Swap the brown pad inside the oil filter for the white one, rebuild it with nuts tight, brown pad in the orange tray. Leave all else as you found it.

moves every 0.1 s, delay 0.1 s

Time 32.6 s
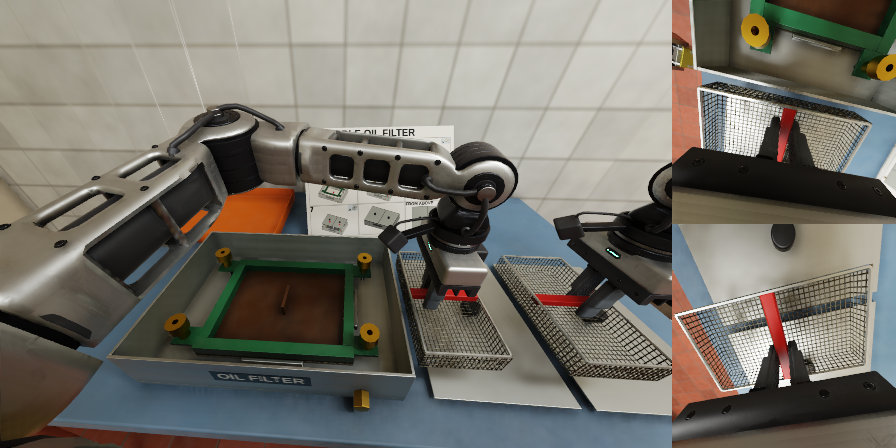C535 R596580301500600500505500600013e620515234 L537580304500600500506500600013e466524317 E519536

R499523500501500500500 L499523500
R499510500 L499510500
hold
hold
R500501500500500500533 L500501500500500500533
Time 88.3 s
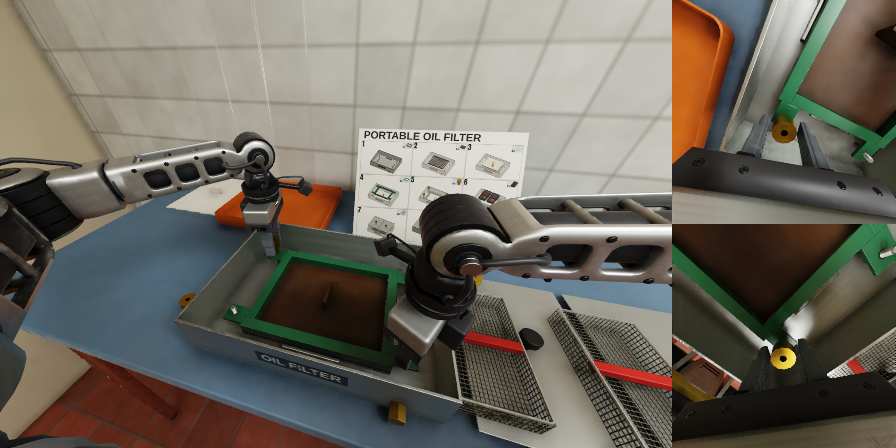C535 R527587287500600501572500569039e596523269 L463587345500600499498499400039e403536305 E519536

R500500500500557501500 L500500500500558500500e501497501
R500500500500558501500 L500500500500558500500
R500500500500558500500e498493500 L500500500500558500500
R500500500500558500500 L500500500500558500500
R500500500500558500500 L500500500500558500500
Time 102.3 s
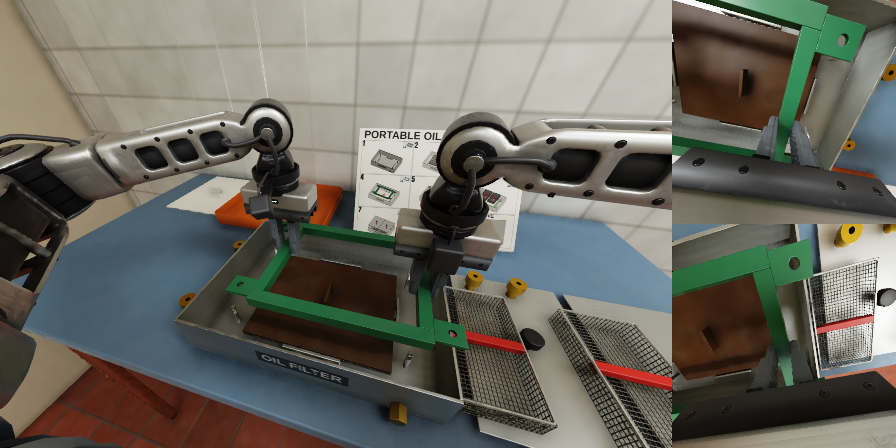C535 R533573303500600501597500474018e596515267 L477572327500600500403500525018e409530308 E519536

R547498483e535504465 L546499483
R548498483e532506463 L548499484
R549499483e529506461 L549499484500500500500
R548499483e526506459 L548499484
R548498483499500499500e522507459 L547499484
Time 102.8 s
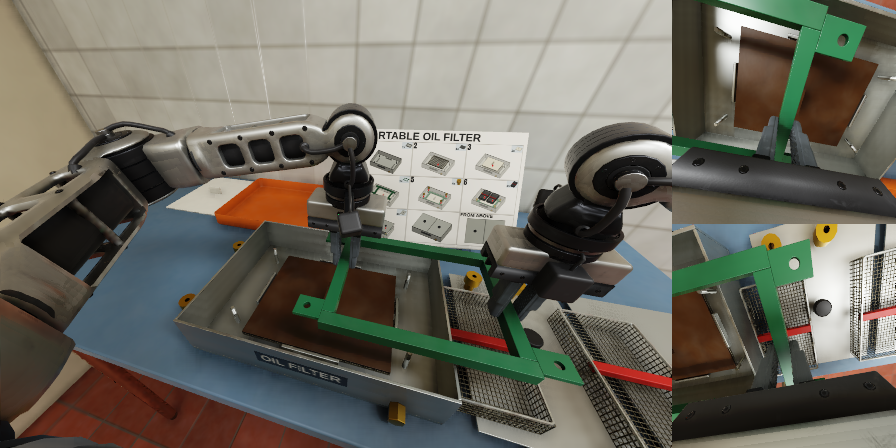C535 R562573293499600501597501475018e615518247 L506573317499600500403499525018e432529318 E519536

R548498483e519509459 L547499484
R548499483e516509459 L548499484
R548499483e512510461 L548499484
R548498483e509509462 L548498484
R548498484e506509465 L548498484
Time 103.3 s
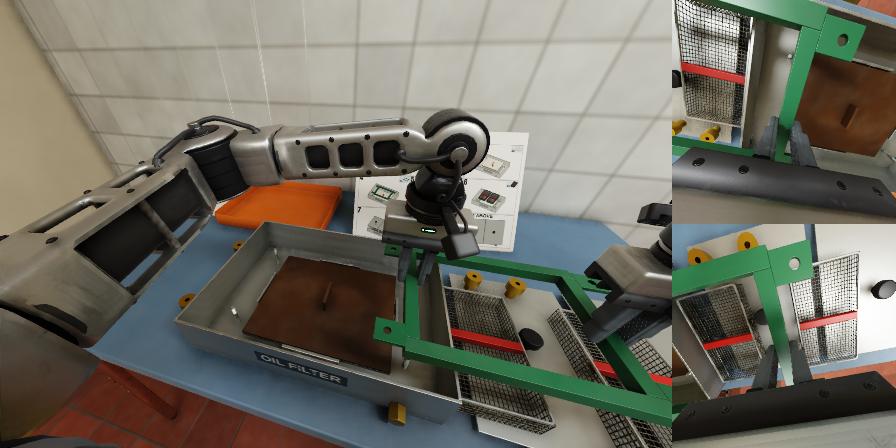C535 R589573284500600500597501475018e625523224 L533573308499600499403499525018e459527318 E519536

R548498484e504509467 L548498484
R546500484e502508470 L546500485
R539505486 L539506487
R529513490 L529513491
R516523495 L515524496
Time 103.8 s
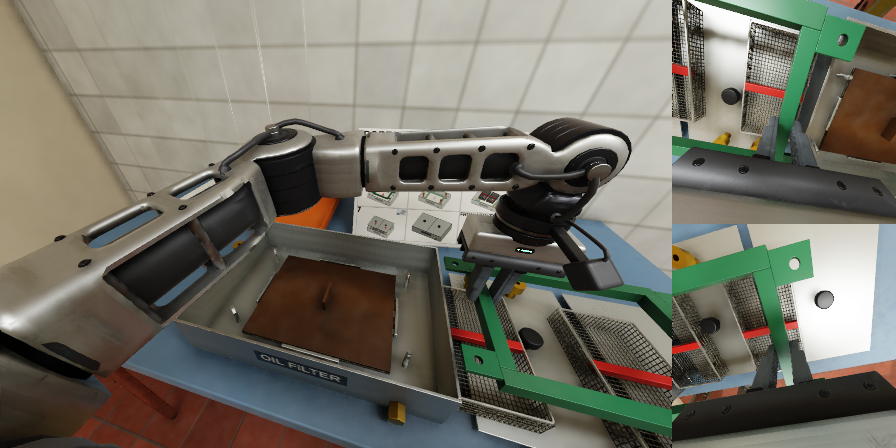C535 R611574276500600501597501475018e627528206 L555574300499600499403499525018e484526310 E519536

R505530498 L505531499
R500526499 L500527501
R499518500 L499517501
R499508500 L499508500
hold
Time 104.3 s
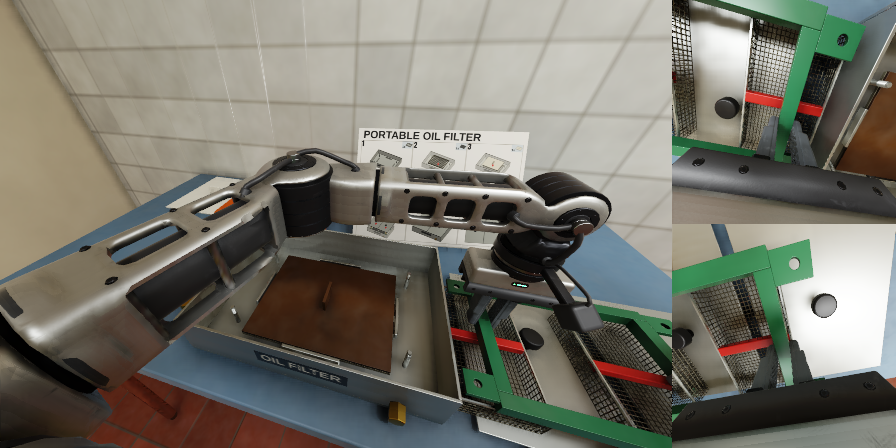C535 R615587275500600501597500475018e627531203 L559587299499600499403499525018e488533308 E519536

hold
R499501499500500500528 L499501500500500500528
hold
hold
R500500500 L500500500
R500497500 L500497500
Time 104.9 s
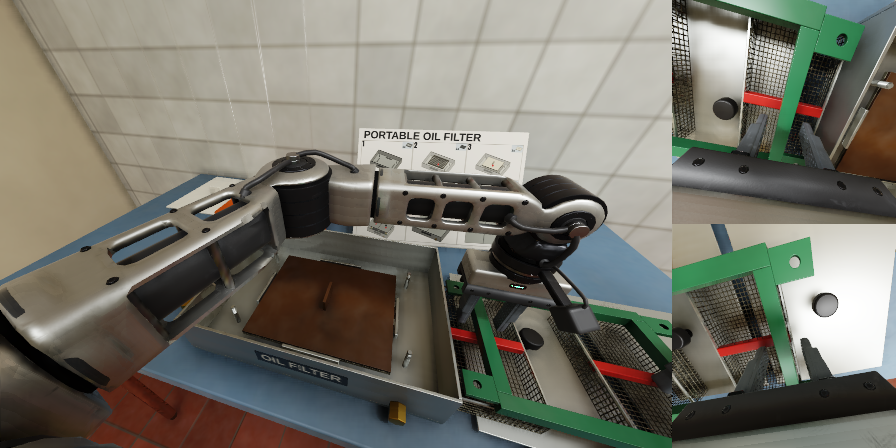C535 R615588275500600501597500475046e627532203 L559588299499600500403499525046e488534308 E519536

R500485500 L500485500
R500472500500502500500 L498472501500498500500
R500469500500509500500 L484470504500491500500
R500474500500516501500 L468476508500485500500
R500484501499513500500 L454486513500482500500
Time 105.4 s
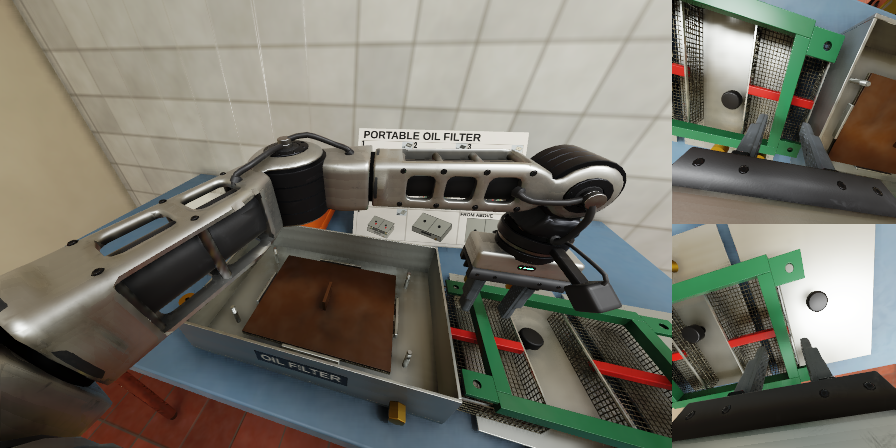C535 R615578275500600501595500469046e627530204 L556578300500600500402500519046e485529310 E519536

R500493501499507500500 L446494515500480500500
R500497500500504500500 L441499515500480500500
R500497500500503500500 L440499515499481501500
R500497500500502500500 L440499515499481501500
R500497500500502500500 L441500515500480501500
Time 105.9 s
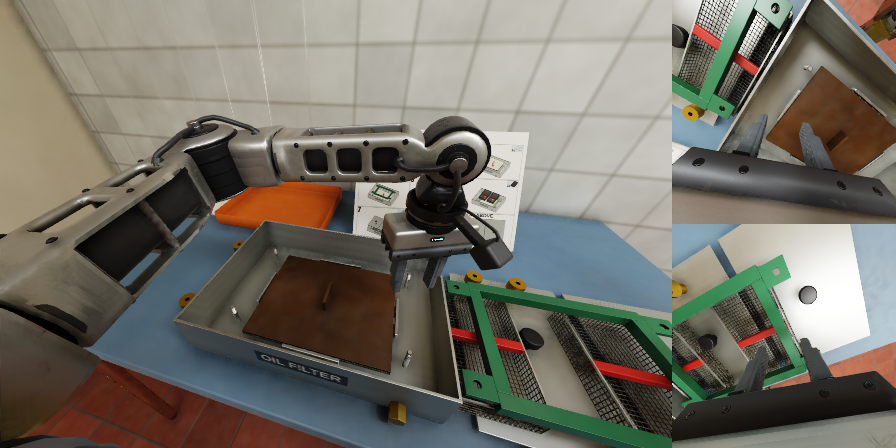C535 R615573275500600500589500455046e627529204 L527574308500600500401500483046e456527319 E519536

R500496500500503500500 L441500515500480501500
R500496500500503500500 L440499515499481501500
R500496500500503500500 L440499515499481500500
R500497500500503500500 L441500515500480500500
R500497500500503500500 L441499516500480501500
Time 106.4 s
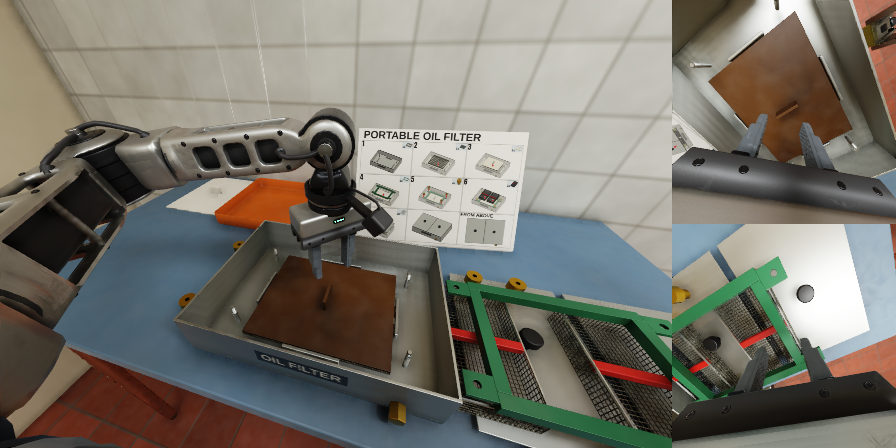C535 R615571275500600500587500451046e627529205 L495573316501600500414501449046e423528315 E519536

R500497500500503500500 L441499516499481501500
R500496500500503500500 L441499515499481501500
R500496500500503500500 L441499515500481501500
R500497500500503500500 L441499515500481501500
R500497500500503500500 L441499515500481501500
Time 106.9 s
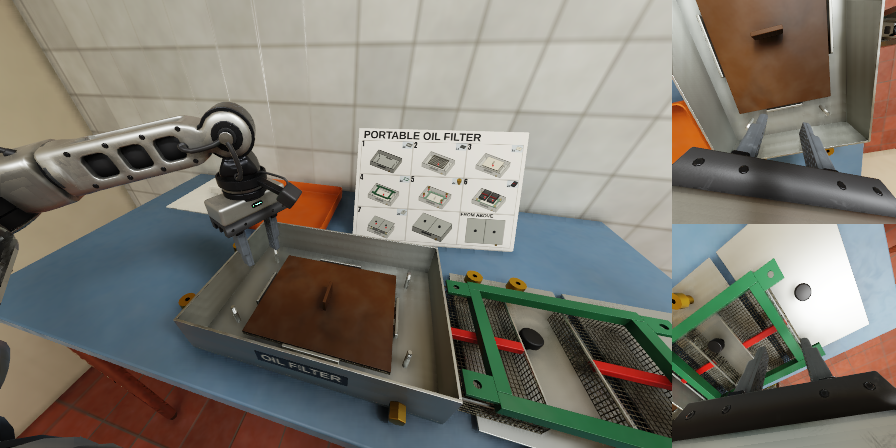C535 R615570275499600500584501446046e627528205 L462573325500600499439500421046e396531299 E519536

R500497500500503500500 L442499516500480500500
R500497500 L446499514500482500500
R500498500500501500500 L466499509500489501500
hold
hold
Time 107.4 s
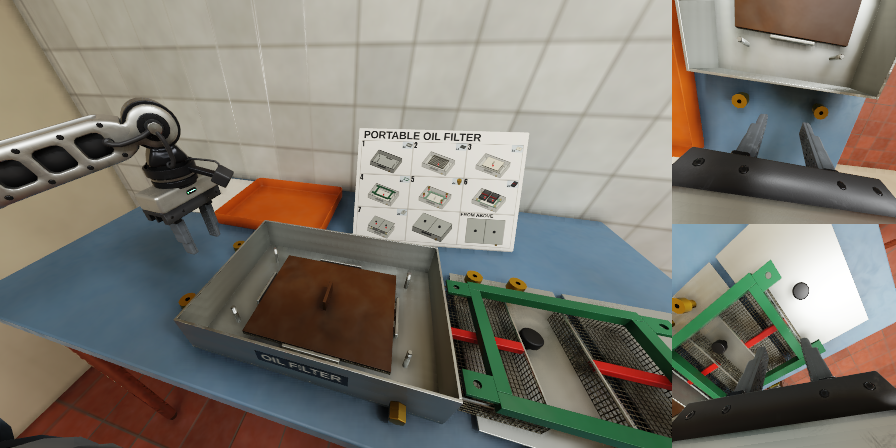C535 R615568275499600500581501442046e627528205 L434572332501600499467499405046e383533283 E519536

L501500500
hold
B500500496
B500500490
B500500483
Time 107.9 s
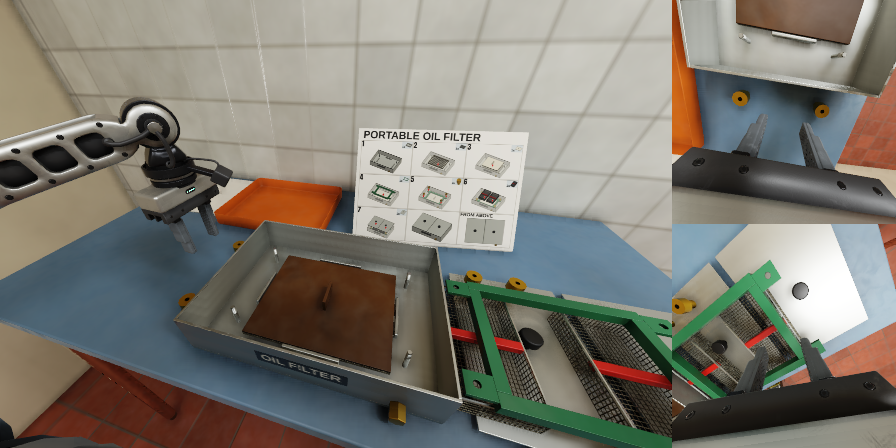C535 R615568275499600500581501442046e627528205 L434572332500600499468499405046e383533283 E519536

B500500476
L501500500 B500500469
R501500499 B500500463
B500500457
B500500451
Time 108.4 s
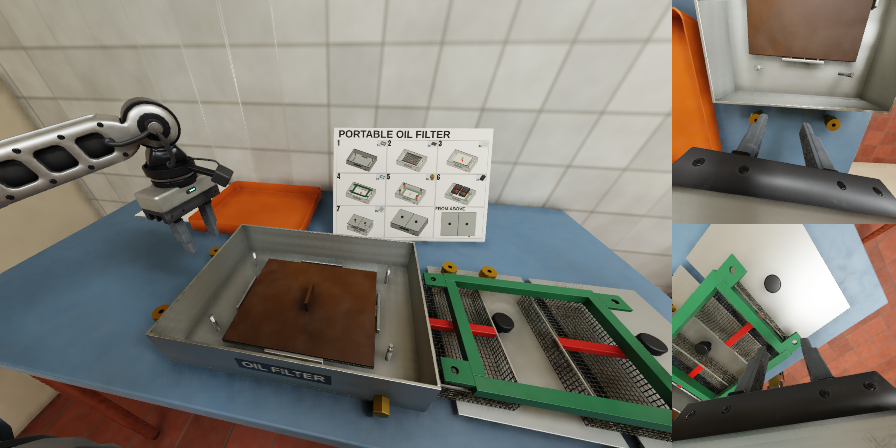C535 R615568275499600500581501442046e627528203 L434572332500600499468499405046e385533285 E519536

R500500500500501500500 B500500446
L501500500 B500500441
B500500436
R500500499 B500500431
B500500428
